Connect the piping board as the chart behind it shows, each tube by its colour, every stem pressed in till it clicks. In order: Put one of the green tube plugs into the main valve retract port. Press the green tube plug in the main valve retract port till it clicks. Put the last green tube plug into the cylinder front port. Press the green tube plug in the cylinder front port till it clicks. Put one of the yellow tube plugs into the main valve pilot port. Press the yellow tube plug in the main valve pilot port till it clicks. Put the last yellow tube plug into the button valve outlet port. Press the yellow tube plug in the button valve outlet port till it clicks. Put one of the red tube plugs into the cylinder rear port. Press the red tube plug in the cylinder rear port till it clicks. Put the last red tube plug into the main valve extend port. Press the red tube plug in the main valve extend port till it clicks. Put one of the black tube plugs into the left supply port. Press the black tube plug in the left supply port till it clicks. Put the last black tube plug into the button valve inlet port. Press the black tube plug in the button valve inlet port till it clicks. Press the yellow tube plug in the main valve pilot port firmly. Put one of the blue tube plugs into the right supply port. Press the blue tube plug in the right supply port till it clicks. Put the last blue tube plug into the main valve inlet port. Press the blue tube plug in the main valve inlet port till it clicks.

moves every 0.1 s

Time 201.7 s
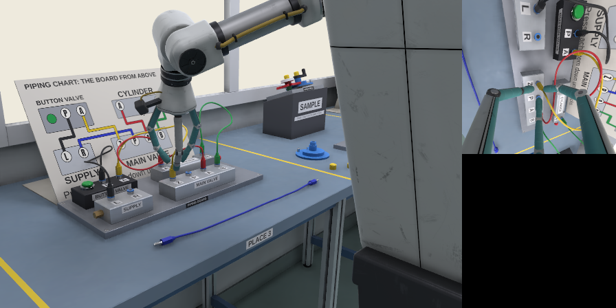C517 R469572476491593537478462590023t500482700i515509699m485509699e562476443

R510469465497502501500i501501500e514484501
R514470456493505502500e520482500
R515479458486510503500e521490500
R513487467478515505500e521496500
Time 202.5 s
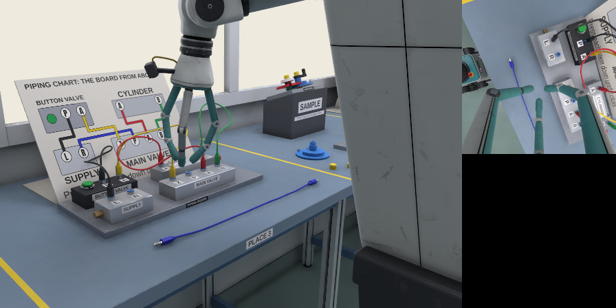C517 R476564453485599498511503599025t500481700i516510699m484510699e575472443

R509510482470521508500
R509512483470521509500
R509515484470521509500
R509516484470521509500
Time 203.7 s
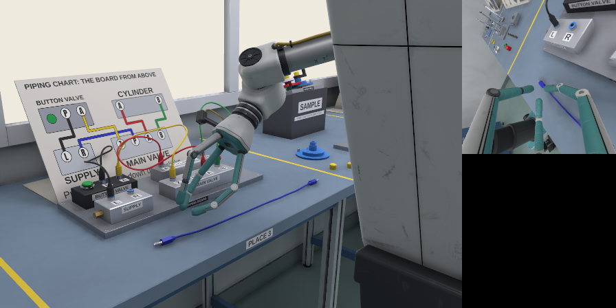C517 R479581435447566446547575547025t500481700i516510699m484510699e592492440

hold
hold
hold
R495505493502502498500
R490511487503505497500
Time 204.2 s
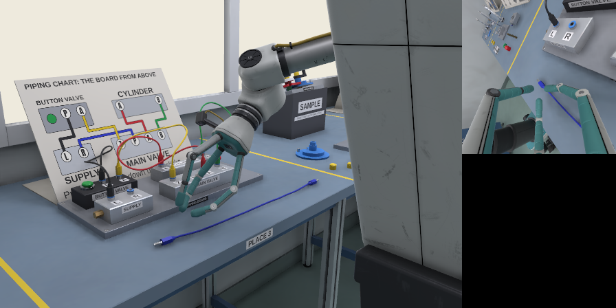C517 R479582435447567447547575547025t500481700i516510699m484510699e592492440

R485516483504507496500
R484518482505507496500
R485517483504506497500
R487514485
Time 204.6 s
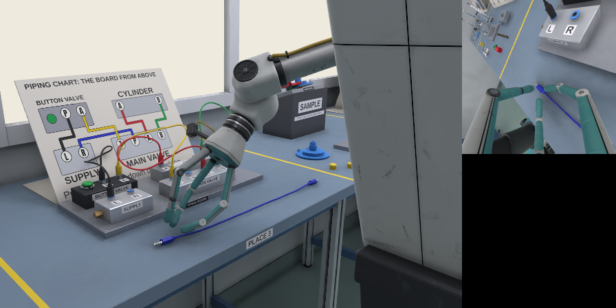C517 R474588430447571454554570546025t500481700i516510699m484510699e590493440

R490511489
R493509492t500504500i498498500m502499500
R495506495t500504499i496497499m504498499
R497504497t500510497i488493496m512493496
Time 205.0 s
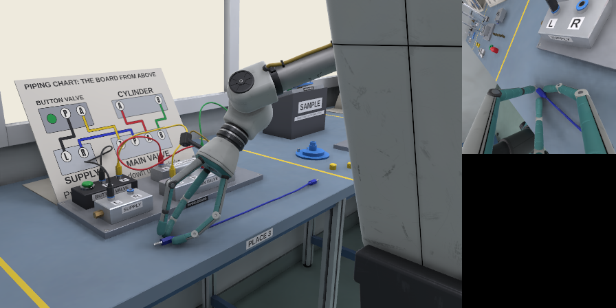C517 R471592428447572455555570546020t500484700i515508699m486509699e587494440

R499503498t500503500i497498500m503498500
R500502498t500504499i496498499m504498499
Rt500509497i487494495m513494495
Rt500511495i485493494m515493494
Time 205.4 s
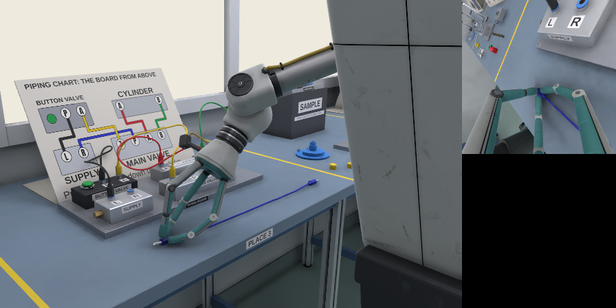C517 R470593428446572456555570546009t500490698i510504698m490504698e587495440

Rt500512495i479491491m520490491
Rt500513494i476490489m523490489
Rt500511495
Rt500511495i477490489
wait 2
R499488500
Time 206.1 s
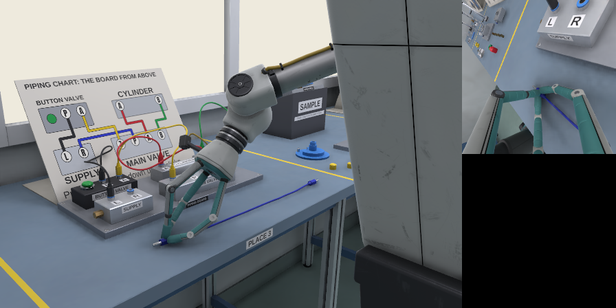C517 R470593427446572455555570546001t500497694i509502697m491502697e587495440

R498477502502499500500e503488502
R495470505507495501500
R494472505512490503500
R493478504516486504500
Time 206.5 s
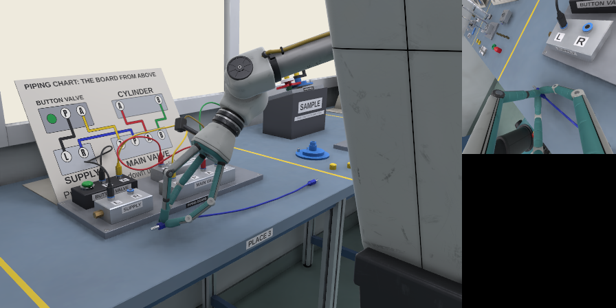C517 R469585429448574458550566555001t500497694i509502697m491502697e587490441

R494483504517484504500
R495486503518483504500
R495487504518484505500
R495488503518484505500
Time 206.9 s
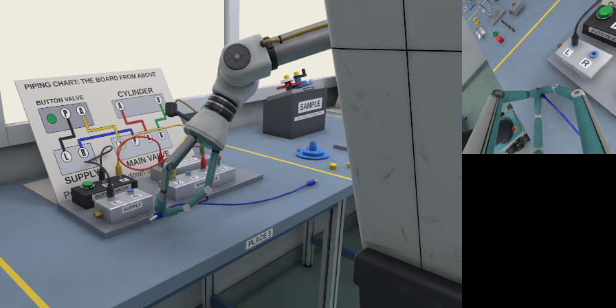C517 R468581431451579463537557574001t500497694i509502697m491502697e586487442

R495488504518484505500
R495489504518484505500
R495490504518484504500e497492501
R495490504518484504500e497491501
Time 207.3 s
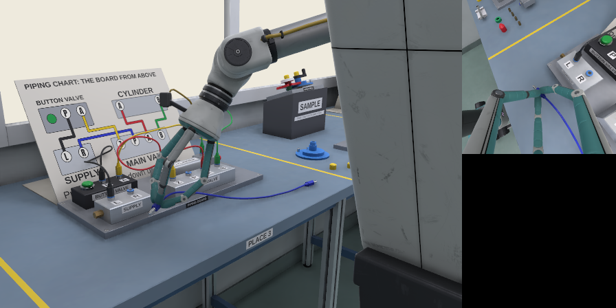C517 R466578434453583471518541589001t500497694i509502697m491502697e586485442

R494490504518484505500
R494490504518484505500
R495491504518484505500
R495491505518484505500
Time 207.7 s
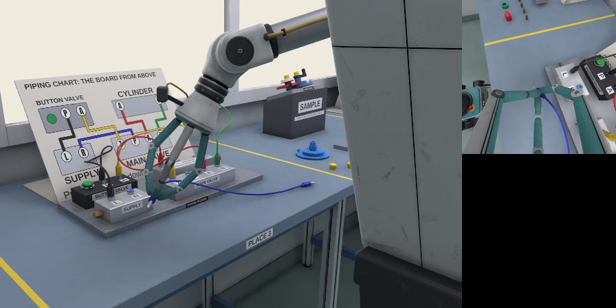C517 R464575437453586481496519598001t500497694i509502697m491502697e585482442

R495491505518484505500
R495491505518484504500
R495492505518484504500
R495493505518483504500
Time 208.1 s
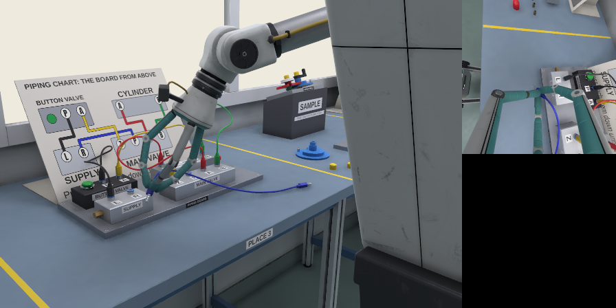C517 R462573439451587490477498597001t500497694i509502697m491502697e585482442

R494493505518483505500
R494493506518484505500
R494493506518484505500
R494494505518484505500e505499499
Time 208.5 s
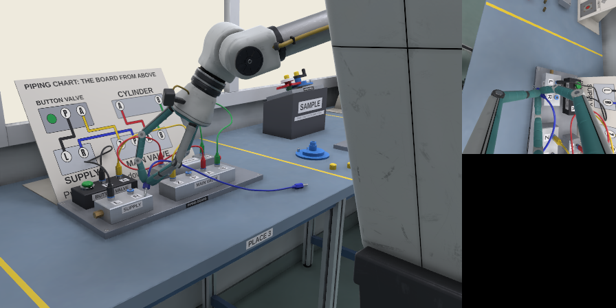C517 R461571442448585497462479590001t500497694i509502697m491502697e586482442

R494494505518484505500
R495494506518484505500
R495495506518484505500
R495495507518484505500
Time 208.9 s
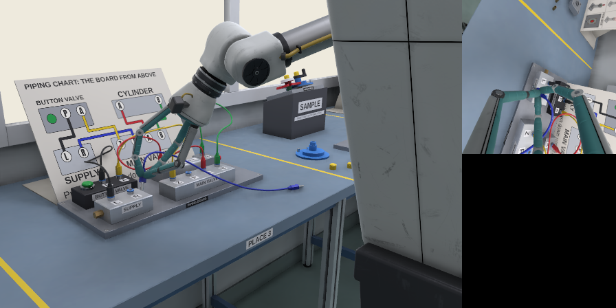C517 R458569445443582505448459575001t500497694i509502697m491502697e587482442

R495496507518484505500
R495496507518484505500
R495497507518484505500
R494497507518483505500
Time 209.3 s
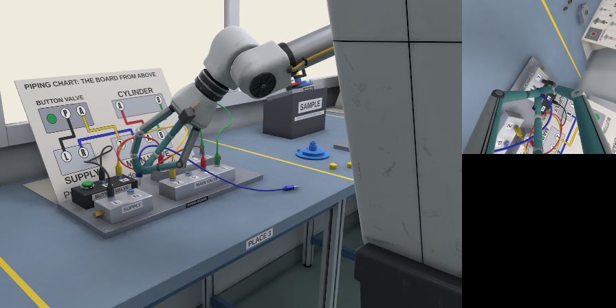C517 R456568449436576510437441550001t500497694i509502697m491502697e589484441

R494498508518483505500
R493498509518484505500
R492498511517484505500
R489501514516486504500
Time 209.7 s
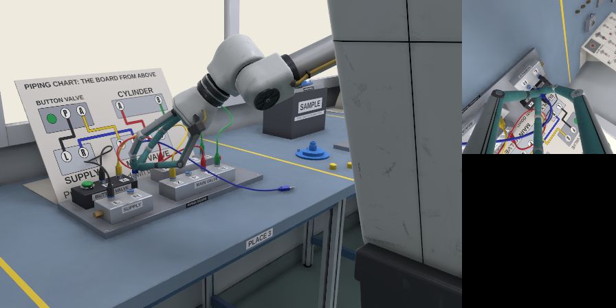C517 R454567452431571512434430528001t500497694i509502697m491502697e590486441

R487505517514488503500t500512496i475489489m525489489
R489511515509492502500
R492513511
R496510505t500513495i474488488m525488488
